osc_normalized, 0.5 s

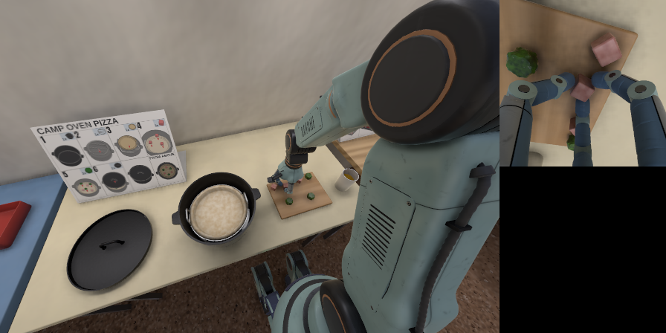R 348 -61 29, 1 0 -100, 96 -27 1, 24, tips 0 -19 147, 17 10 147, -19 11 147. Base. Camera 53 188 619, 58 -18 -79, -30 -95 0

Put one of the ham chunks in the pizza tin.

[0.000, 0.000, -0.005, 0.000, 0.000, 0.000, 0.92, 0.000, 0.020, -0.010, -0.027, -0.015, -0.017, 0.028, -0.014, -0.015, 0.000, 0.000, 0.000]
